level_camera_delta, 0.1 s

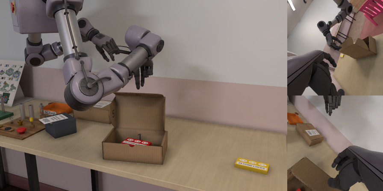R -22 263 1104, 0 100 0, 14 0 99, 28, tips 15 26 125, 22 69 125, 5 69 125, -11 40 66, -27 38 59. L -160 198 1364, 48 88 5, -52 23 83, 41, tips 15 -8 118, 24 -84 120, 5 -44 74, -11 -40 66, -27 -38 59. Base. Camera 533, 0 27 96, 100 1 0

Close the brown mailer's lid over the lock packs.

R502536500500500500501t500500500i500500500m500500500r500500499l500500500 L500500500500500500499t500500500i500500500m500500500r500500500l500500500 B500500500
